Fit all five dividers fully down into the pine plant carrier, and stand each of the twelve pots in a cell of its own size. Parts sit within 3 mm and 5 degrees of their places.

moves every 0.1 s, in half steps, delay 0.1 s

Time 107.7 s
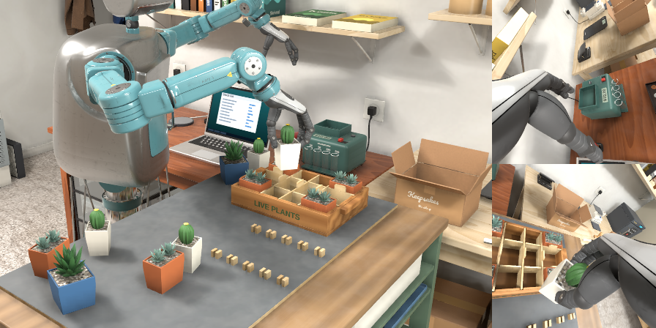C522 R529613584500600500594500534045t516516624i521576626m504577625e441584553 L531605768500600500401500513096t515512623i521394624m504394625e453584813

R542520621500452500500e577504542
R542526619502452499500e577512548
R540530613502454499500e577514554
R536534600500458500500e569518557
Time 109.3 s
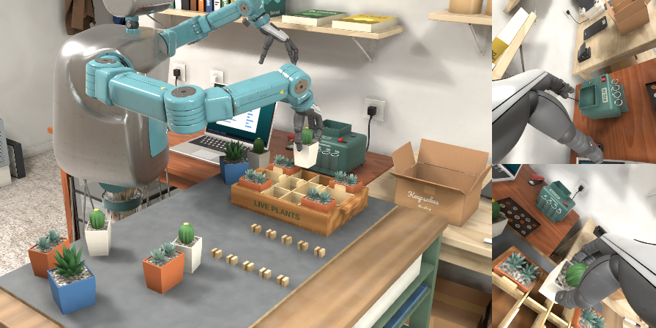C522 R543633624499600500561500579045t516516624i521576626m504577625e468593572 L531605768500600500401500513096t515512623i521394624m504394625e454585813

R498552501
R500550500
R500548500
R500544500
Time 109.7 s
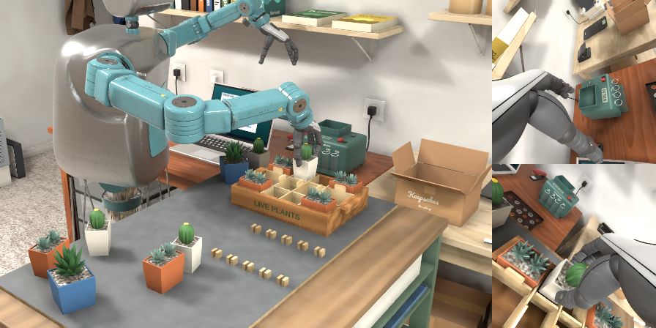C522 R543644624499600501561499579045t516516624i521576626m504577625e467599572 L531605768500600500401500513096t515512623i521394624m504394625e454585813

R500536500
R500528500
R500516500
hold
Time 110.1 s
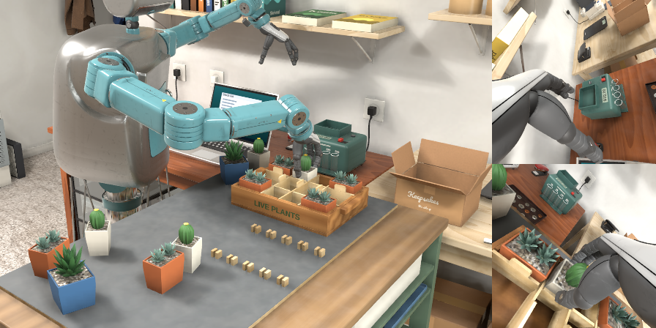C522 R543650624499600501561499579045t516516624i521576626m504577625e466602573 L531605768500600500401500513096t515512623i521394624m504394625e454585813

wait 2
Rt501507499i499495499m500497499
Rt499500500i500499500m500499500
Rt500499500i500501500m500501500
Rt500499500i500502500m500502500
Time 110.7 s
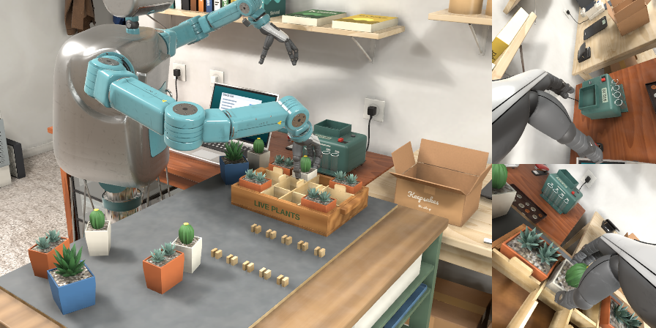C522 R543650624499600501561499579047t515514625i521576626m504577625e466602573 L531605768500600500401500513096t515512623i521394624m504394625e454585813

Rt500499500i500503500m500503500
Rt500498500i500503500m500503500
Rt500497500i500503500m500504500
Rt500498500i500503500m500502500
hold
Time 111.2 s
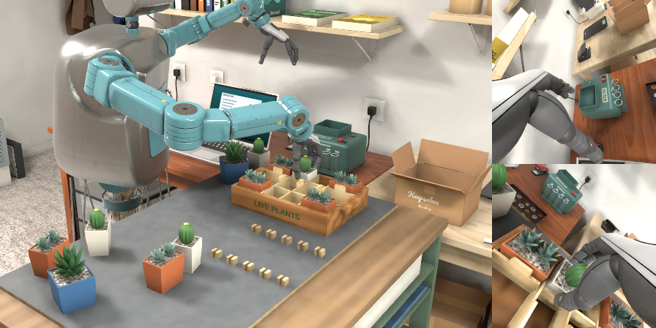C522 R543650624499600501561499579055t515512625i521581626m504581625e466602573 L531605768500600500401500513096t515512623i521394624m504394625e454585813

hold
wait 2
R500480500t500497500i500503500m500504500e502484499
R501458502e503472497
R499430502
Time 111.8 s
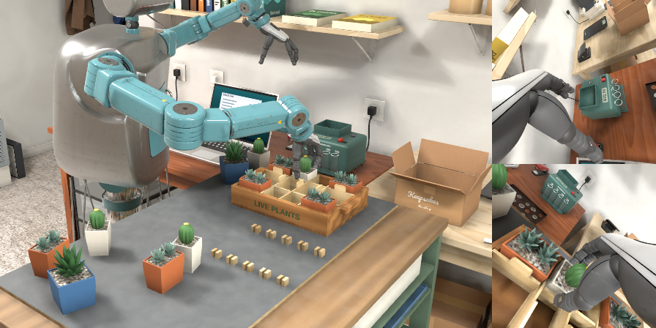C522 R544647624500600501561499579059t515510625i521584626m504584625e467598573 L531604768500600500401500513096t515512623i521394624m504394625e453584813

R495416506
R485406521
R469412543
R452434562498502501500
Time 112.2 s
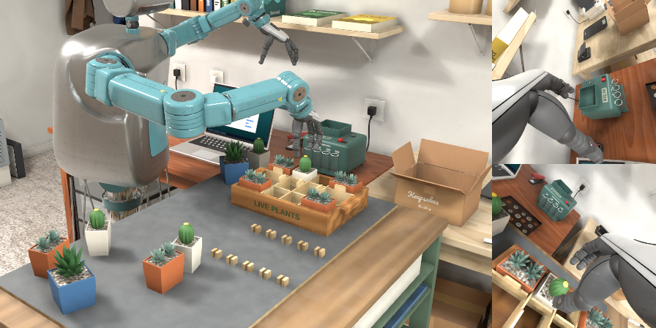C522 R541630627500600501561499579062t515509625i521585626m504585625e467591572 L531605768500600500401500513096t515512623i521394624m504394625e454584813

R441460576498504501500
R435484584500504500500e503480503
R434500586500504500500
R434514586500504500500
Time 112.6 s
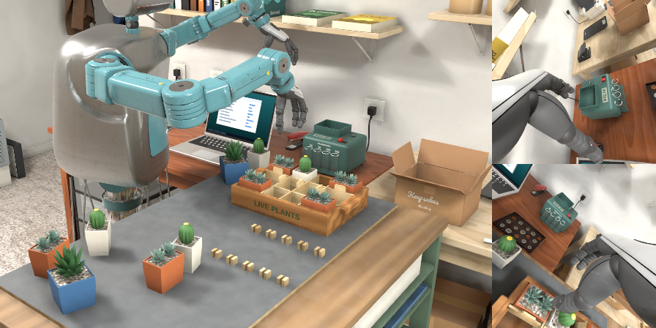C522 R529622644500600500563500577062t515509625i521585626m504585625e468587572 L531605768500600500401500513096t515512623i521394624m504394625e453584813

R435526584500504500500
R443536575
R452542564501502502500
R466538546501502502500
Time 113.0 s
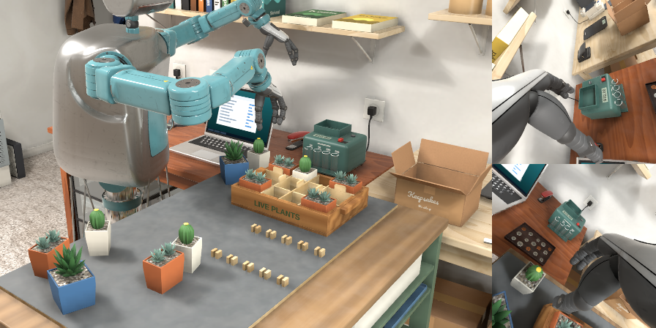C522 R516628660500600499565500576062t515509625i521585626m504585625e472589577 L531605768500600500401500513096t515512623i521394624m504394625e453584813

R477530528
R489518514
hold
hold
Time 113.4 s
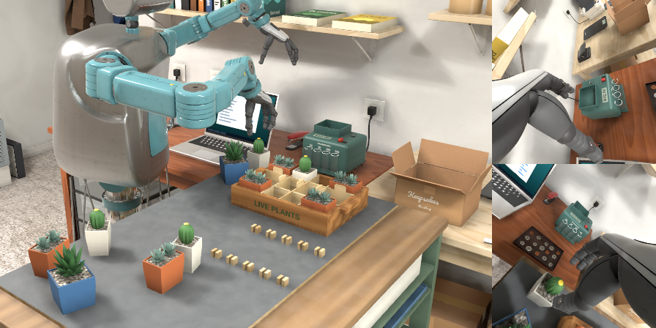C522 R512634666500600500566500575062t515509625i521585626m504585625e473591579 L531605768500600500401500513096t515512623i521394624m504394625e453584813

hold
R499526498500502500500
R501552498
R499570498e495532497
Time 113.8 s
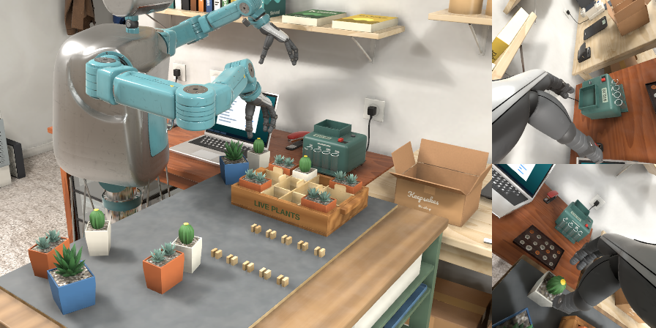C522 R512639666500600500566501575062t515509625i521585626m504585625e472594579 L531605768500600500401500513096t515512623i521394624m504394625e453584813

R502570499e495532497
R500560500501500498500e494530500
R500542500
R500522500
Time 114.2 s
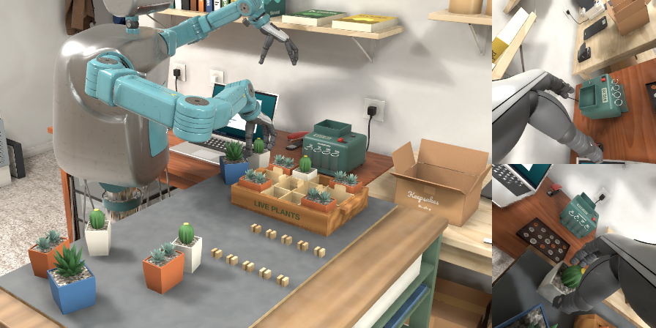C522 R512651666500600500566500575062t515509625i521585626m504585625e471600579 L531604768500600500401500513096t515512623i521394624m504394625e453584813

hold
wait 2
Rt500503500i500498500m500497500
Rt500505500i500496500m500495500
Ri500496500m500495500
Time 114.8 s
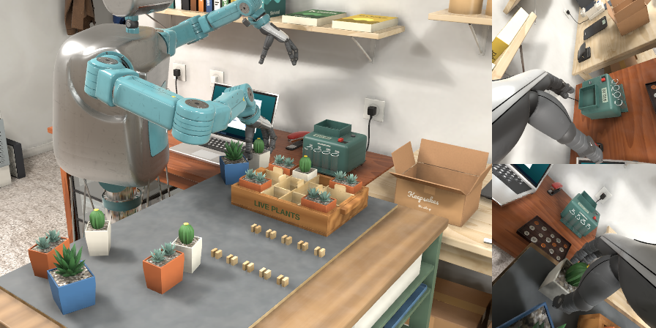C522 R512652666501600500566499575059t515510625i521584626m504584625e471601579 L531605768500600500401500513096t515512623i521394624m504394625e453584813

Rt500504500i500495500m500495500
Rt500504500i500495500m500495500
Rt500504500i500495500m500495500
Rt500504500i500494500m500495500
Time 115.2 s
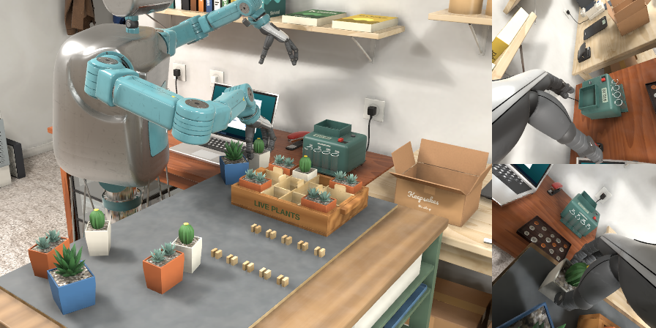C522 R512652666501600500566499575049t516515625i521578626m504578626e471601579 L531605768500600500401500513096t515512623i521394624m504394625e453584813

Rt500502500i500498500m500499500
Rt500508499i500496499m500498499
Rt500513498i500493499m500497499
R500498500t500514498
R500488500t501515498i499490499m500494499
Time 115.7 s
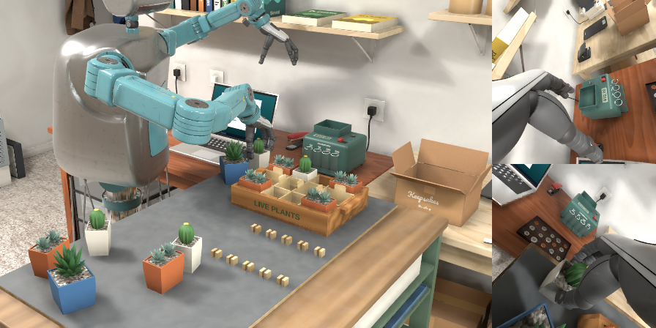C522 R512652666500600500566500575046t515516624i521576626m504577626e471601579 L531605768500600500401500513096t515512623i521394624m504394625e453584813

R500472500t501514498i499490498
R500452500
R501432498
R503406491
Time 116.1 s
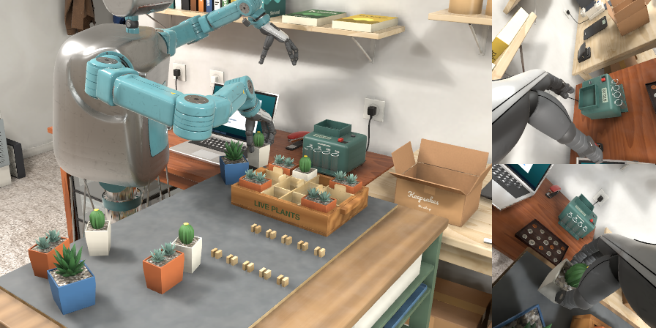C522 R513643666501600500567499575045t515516625i521576625m504576626e472596578 L531605768500600500401500513096t515512623i521394624m504394625e453584813

R506388479
R513390452
R521406423499498502500
R530430397501496502500e456466450
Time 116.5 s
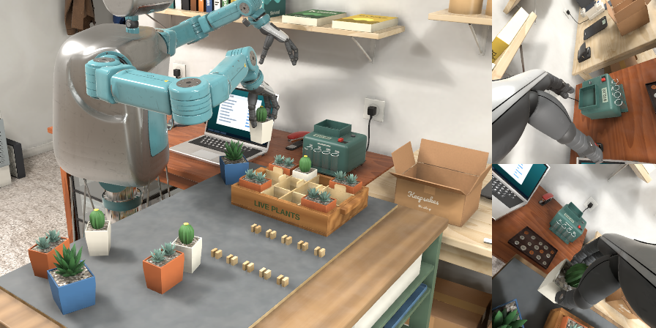C522 R515621656500600500566500575045t515516625i521576625m504576626e468585573 L531605769500600500401500513096t515512623i521394624m504394625e453584813

R534452383500496500500
R536474375
R535490373500496500500
R537504372
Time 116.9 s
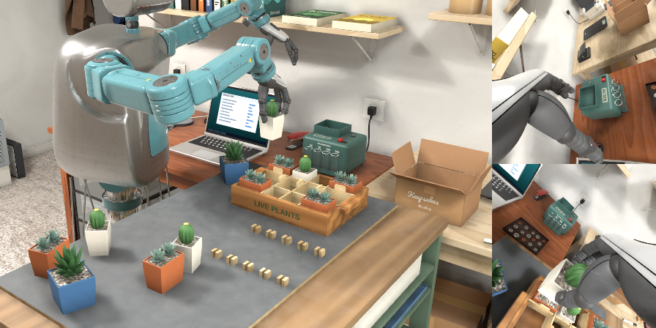C522 R522614630500600501564499577045t515516625i521576625m504576626e458584563 L531605768500600500401500513096t515512623i521394624m504394625e453584813

R537514372498496501500
R536524375
R534528377499496498500e481508487
R530532391
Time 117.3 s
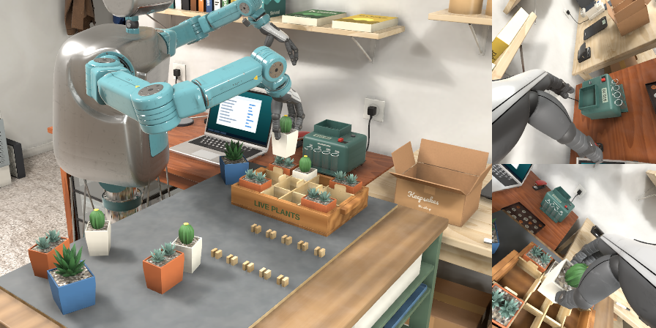C522 R529619604500600501562499578045t515516625i521576625m504576626e452587559 L531605768500600500401500513096t515512623i521394624m504394625e453584813

R525532409498498501500
R517530439498498501500
R513522461
R506512479
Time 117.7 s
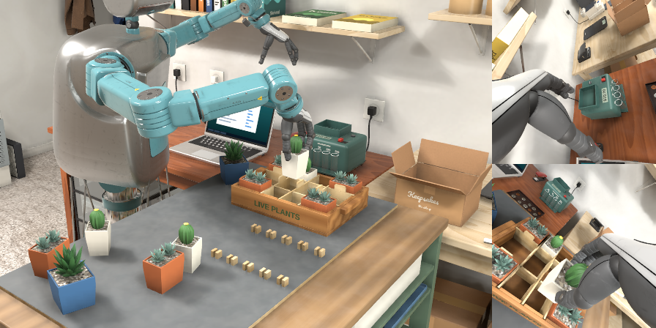C522 R533625589500600501561499579045t515516625i521576625m504576626e452590559 L531605768500600500401500513096t515512623i521394624m504394625e454585813

hold
hold
hold
R499522502498500499500
R499546502
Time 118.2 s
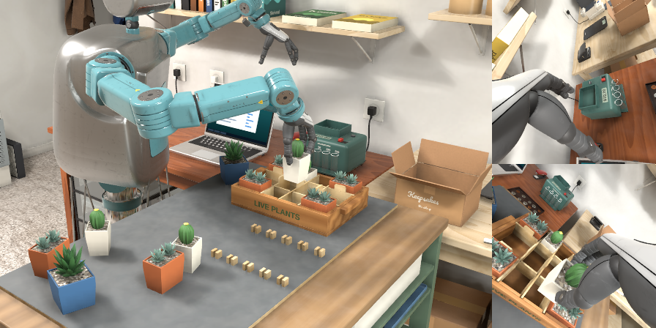C522 R534625588500600500561500579045t515516625i521576625m504576626e452590559 L531605768500600500401500513096t515512623i521394624m504394625e454585813

R498556501498498499500
R500554500
R500554500
R501552502
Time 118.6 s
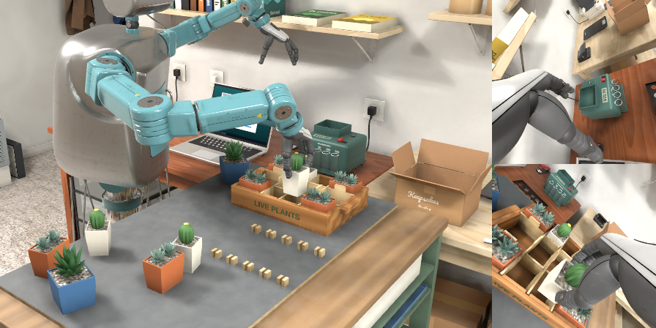C522 R534637588501600499560500580045t515516625i521576625m504576626e451595559 L531605768500600500401500513096t515512623i521394624m504394625e454585813

R500548500e498512501
R500544500
R500536500
R500530500
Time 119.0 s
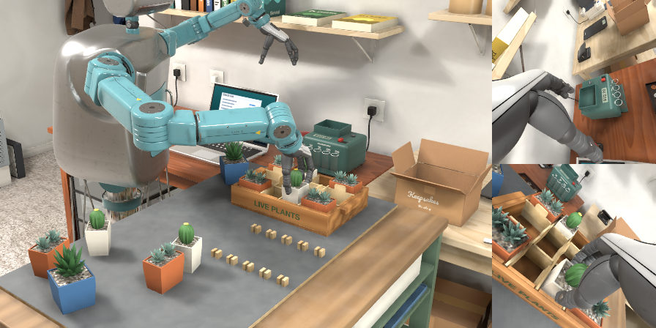C522 R534647588501600499560500580045t515516625i521576625m504576626e451598559 L531605768500600500401500513096t515512623i521394624m504394625e454585813

R500514500
R500504500
hold
hold
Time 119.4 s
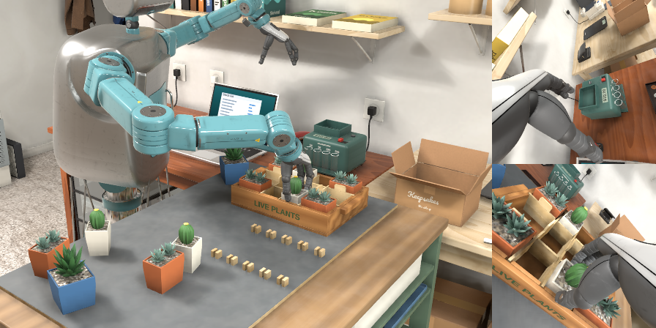C522 R534650588501600499560500580046t515515624i521576625m503576625e451599559 L531605768500600500401500513096t515512623i521394624m504394625e454585813

R500500500t500507499i500496499m500497499
Rt501500500i500499500m500499500
Rt500499500i500501500m500501500
Rt500499500i500502500m500502500
Rt500499500i500502500m500503500
Rt500498500i500503500m500503500
Rt500497500i500503500m500504500
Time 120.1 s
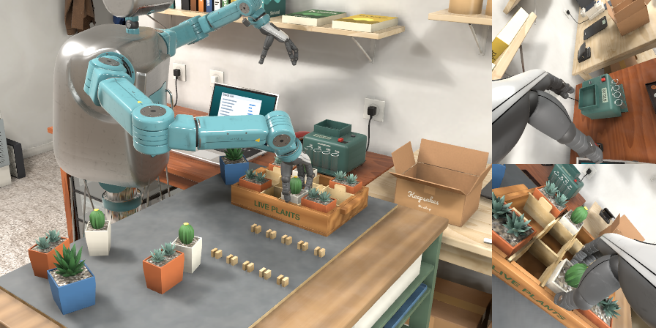C522 R534650588501600499560500580051t516513625i521579625m503579626e451599559 L531605768500600500401500513096t515512623i521394624m504394625e454585813

Rt500498500i500503500
hold
hold
Rt500501500m501500500
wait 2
R500480500t500497500i500504500m500503500
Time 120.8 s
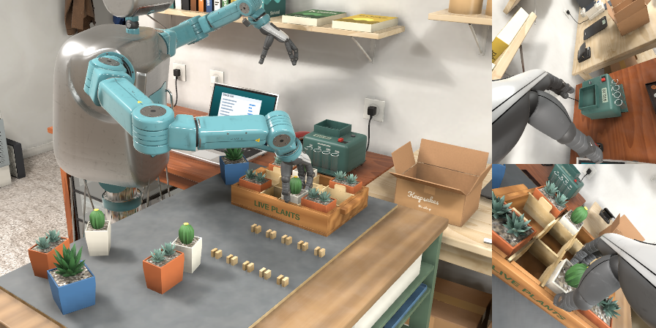C522 R534650588501600499560500580055t516512625i521581625m504582626e451599559 L531605768500600500401500513096t515512623i521394624m504394625e454585813

R500456500
R499426498
R494406495500504500500
R480394481500514500500
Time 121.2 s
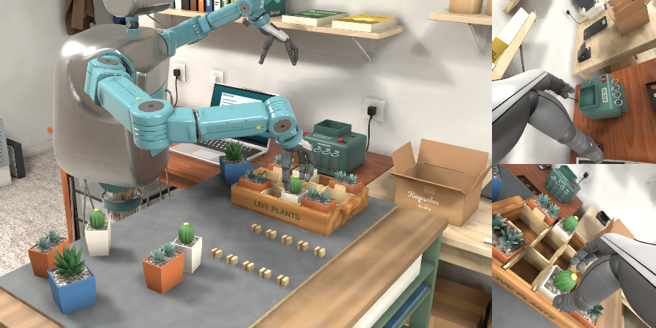C522 R533636588501600499561500579061t515509625i521585625m504585626e450594558 L531605768500600500401500513096t515512623i521394624m504394625e454585813

R459396462500524500500e449452469
R436418438500536500500
R418446420502548501500
R409474410502554501500
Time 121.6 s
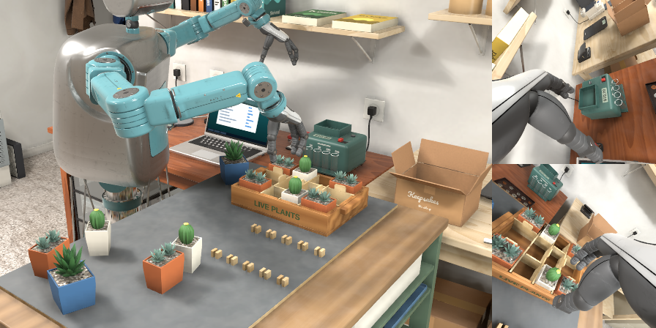C522 R521619576501600499579500561061t515509625i521585625m504585626e434587550 L531605768500600500401500513096t515512623i521394624m504394625e453584813

R406494409501556502500
R404510410501556502500
R405518412502556499500
R407528411502556499500
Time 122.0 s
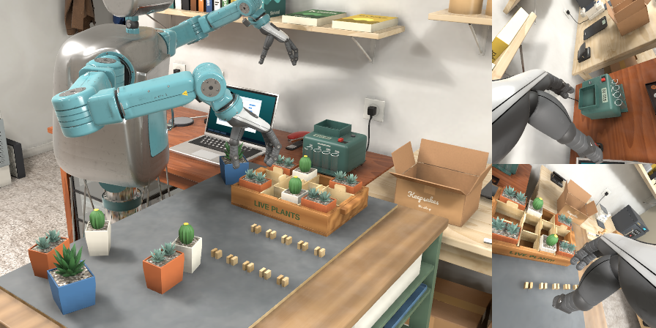C522 R501620557501600499597499524061t515509625i521585625m504585626e407585547 L531605768500600500401500513096t515512623i521394624m504394625e453584813

R409534410501554502500
R409540412501552502500
R413544417500552500500e416492525
R424546427500546500500e432498522
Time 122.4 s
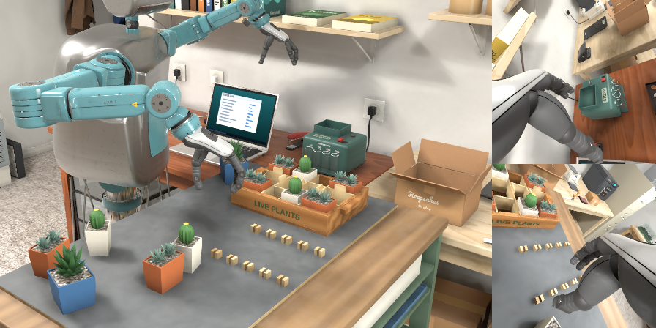C522 R481628539501600500599499485061t515509625i521585625m504585626e386582551 L531605768500600500401500513096t515512623i521394624m504394625e454585813

R436542438500538500500e449498519
R453532454500528500500e467494514
R468528470501518502500e482494510
R487514485
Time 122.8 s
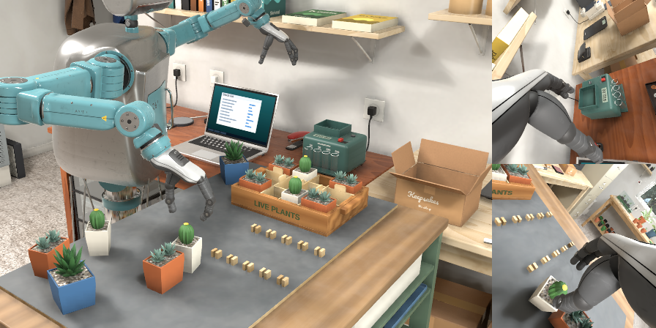C522 R471635529501600500593500464061t515509625i521585625m504585626e378581555 L531605768500600500401500513096t515512623i521394624m504394625e453584813

R496504495498504501500
hold
R500500500500500500500
R500500500
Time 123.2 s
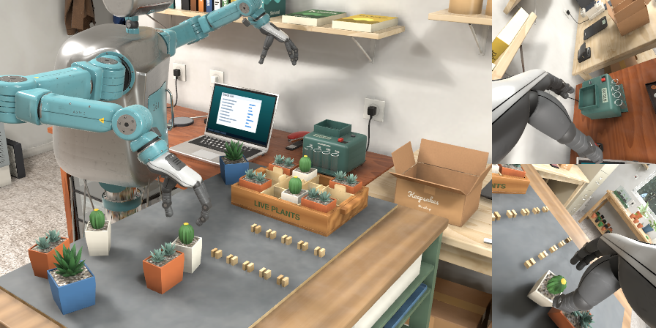C522 R470636528500600500593500462061t515509625i521585625m504585626e378581555 L531605768500600500401500513096t515512623i521394624m504394625e453584813

hold
R501504502
R501524502
R502546499
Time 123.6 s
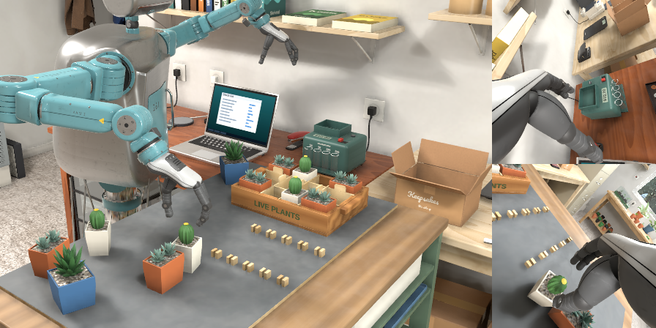C522 R470638528500600500593500463061t515509625i521585625m504585626e378581555 L531605768500600500401500513096t515512623i521394624m504394625e453584813

R502560499
R500562500
R500552500
R500538500500498500500
